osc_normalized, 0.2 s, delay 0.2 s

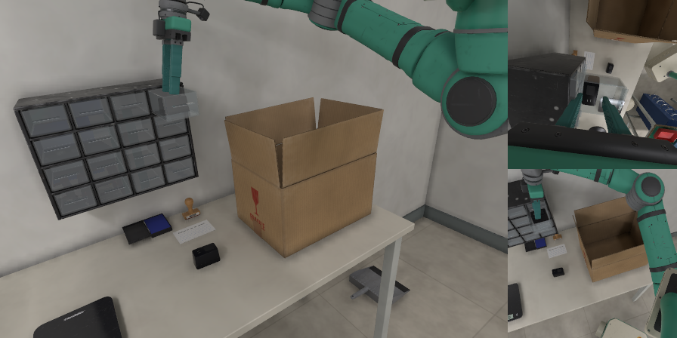R 236 666 485, -16 16 -97, -71 -71 0, 48. Camera -505 265 603, 88 23 -41, 22 -97 -7

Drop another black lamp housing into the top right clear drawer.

[-0.007, -0.004, 0.002, 0.000, 0.000, 0.000, 0.25]
